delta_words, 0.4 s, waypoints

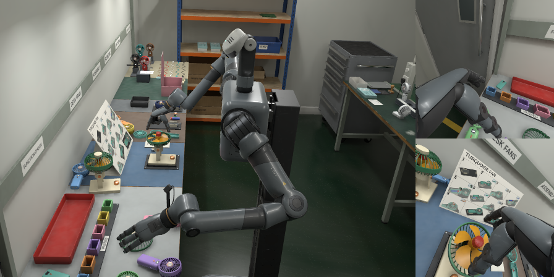R -229 918 1959, 0 100 -1, -95 0 30, 70, tips 16 -13 122, 29 105 124, 6 44 75, -13 40 67. L -203 895 1069, -43 76 48, 74 -1 67, 96, tips 17 13 122, 29 -106 123, 6 -107 125, -18 -107 121. Base. Camera 1128, 2 44 90, 100 -4 0

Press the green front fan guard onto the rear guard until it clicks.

R left 4 up 6 near 64 tipaway 0 close 31t500522492i498479494m500500500r500500500 B500500500
